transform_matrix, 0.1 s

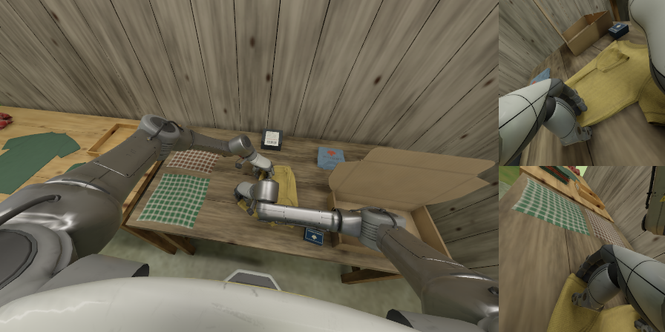R 477 91 17, 0 0 -100, 56 83 0, 32, tips 15 27 134, 25 75 135, 6 75 136, -12 75 132. L 623 19 21, 0 0 -100, 0 100 0, 33, tips 15 -26 134, 25 -75 135, 7 -76 136, -12 -76 131. Base. Head 9 52. Camera 131 12 734, 61 9 -79, 15 -99 0
right matrix: -0.831 0.557 -0.001 0.477 0.557 0.831 -0.001 0.091 0.000 -0.001 -1.000 0.017; gripper: 0.032; thumb: 0.015 0.027 0.134; index: 0.025 0.075 0.135; middle: 0.006 0.075 0.136; ring: -0.012 0.075 0.132
left matrix: -1.000 0.003 0.003 0.623 0.003 1.000 0.002 0.019 -0.003 0.002 -1.000 0.021; gripper: 0.033; thumb: 0.015 -0.026 0.134; index: 0.025 -0.075 0.135; middle: 0.007 -0.076 0.136; ring: -0.012 -0.076 0.131
base: 0.000 0.000 0.000
head: 0.150 0.900

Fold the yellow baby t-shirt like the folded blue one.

right matrix: -0.832 0.555 -0.001 0.477 0.555 0.832 -0.001 0.091 0.000 -0.001 -1.000 0.014; gripper: 0.031; index: 0.025 0.074 0.135; middle: 0.006 0.074 0.135
left matrix: -1.000 0.001 0.004 0.623 0.001 1.000 0.003 0.019 -0.004 0.003 -1.000 0.019; gripper: 0.031; thumb: 0.015 -0.027 0.134; index: 0.025 -0.074 0.135; middle: 0.007 -0.074 0.136; ring: -0.012 -0.074 0.131
